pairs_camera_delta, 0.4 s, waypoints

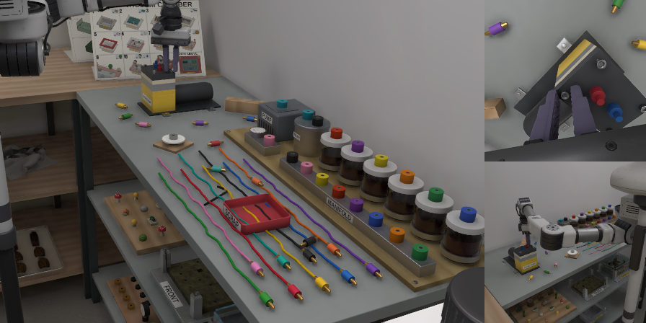R -215 -285 1905, -4 91 41, -99 -8 9, 16. Base. Camera 680, 5 -91 -41

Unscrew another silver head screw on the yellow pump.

position x=+0 y=+2 z=+1 rotation rx=-1.7 ry=+35.2 rz=+16.0
